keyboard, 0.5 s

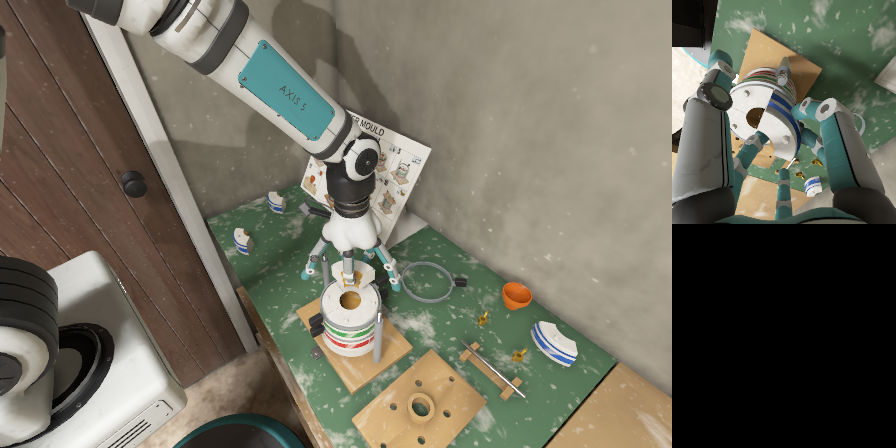R 7 484 419, 0 100 -3, 99 1 12, 126, tips 0 -95 146, 27 -9 146, 17 24 147, -53 72 147, -21 -7 150. Base. Camera 645, -4 66 75, 100 6 0

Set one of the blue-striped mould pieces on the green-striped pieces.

> f9 w1 k3 e1 l1 x15
